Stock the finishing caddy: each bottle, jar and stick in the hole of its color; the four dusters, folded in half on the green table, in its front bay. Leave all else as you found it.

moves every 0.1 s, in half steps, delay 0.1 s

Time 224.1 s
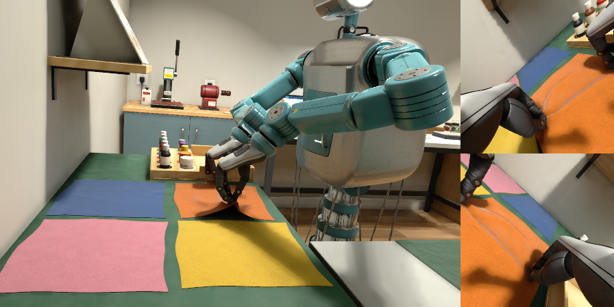C513 R504581497501600496401500483000t514540625i518548625m506544571e524537576 L512575450500600504599500516000t515462624i520454624m504452625e586505400

Rm500500497
Rm500500497
Rm500500497
Rm500500497
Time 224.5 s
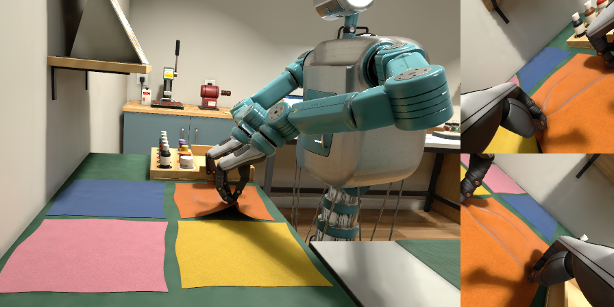C513 R504581497501600496401500483000t513540625i517548625m506544567e524537576 L512575450500600504599500516000t515462624i520454624m504452625e586505400

Rm500500497
Rm500501498
hold
Rm500501499
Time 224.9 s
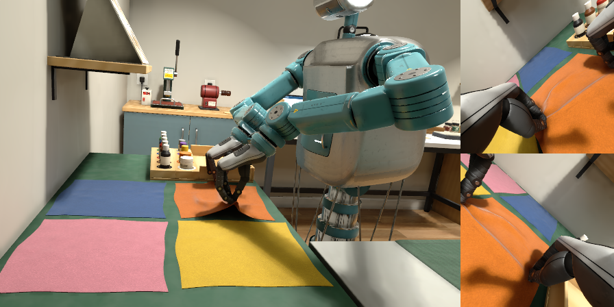C513 R504581497501600496401500483000t513540625i517548625m506545563e524537576 L512575450500600504599500516000t515462624i520454624m504452625e586505400

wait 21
R500498500
R500496500
R500494500
R500494500
R500496500
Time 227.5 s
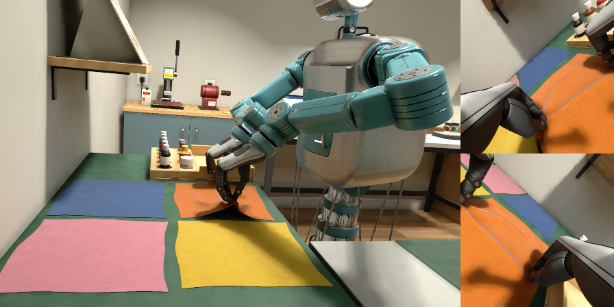C513 R504580497501600496401500483000t513540625i517548625m506545563e523537576 L512575450500600504599500516000t515462624i520454624m504452625e586505400

R500496500
R500494500
R500494500t502503499i500503501m500499503
R500494500t502502499m500499507
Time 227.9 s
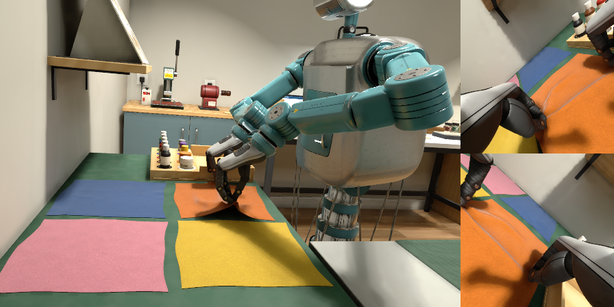C513 R504579497501600496401500483000t513540625i517548625m506545563e523537576 L512575450500600504599500516000t515462624i520454624m504452625e586505400

R500494500t501502499i500503501m500499508
Rt501505498i501497499
R500496500t501506498i501496498m500500502
R500494500m500500499
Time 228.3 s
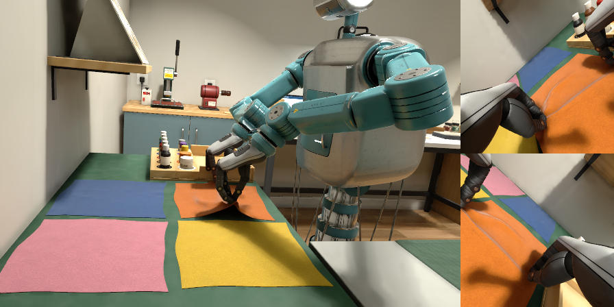C513 R504578497501600496401500483000t514540625i517552626m506544570e523537576 L512575450500600504599500516000t515462624i520454624m504452625e586505400

R500494500m500500498
R500494500i500496499
R500494500
Rm500500499
